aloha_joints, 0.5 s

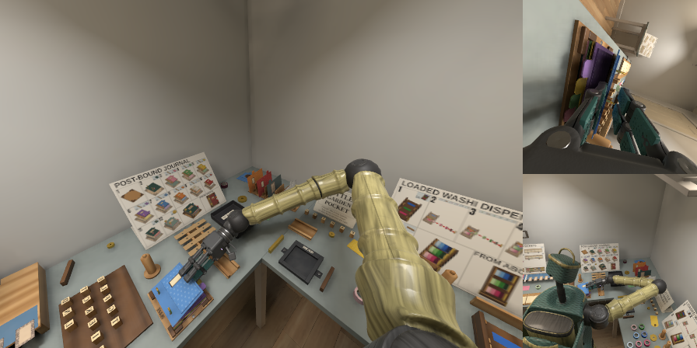R joints 96 51 62 120 -10 -39 -13, 530 -1 65, -34 89 -31, -11 29 95, 22. Torso joints 559. Base. Head -29 30. Camera 129 -45 632, 76 -42 -50, -49 -87 0
[1.670, 0.897, 1.079, 2.096, -0.178, -0.674, -0.235, 0.19, 0.559, 0.000, 0.000, 0.000, -0.507, 0.522]

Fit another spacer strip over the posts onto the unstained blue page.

[1.674, 0.914, 1.075, 2.087, -0.179, -0.699, -0.240, 0.26, 0.559, 0.000, 0.000, 0.000, -0.506, 0.522]
